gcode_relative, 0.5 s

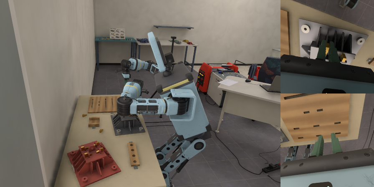R 440 -351 1011, 1 1 -100, 26 -97 -1, 22. L 325 -8 954, 0 0 -100, -26 97 0, 9. Base. Camera 320 1347 1677, -1 -92 -40, -100 -1 5

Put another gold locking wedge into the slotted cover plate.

T2 G91 G1 X11.7 Y3.9 Z-7.8 A-0.6 B0.4 C-0.1 S0.0
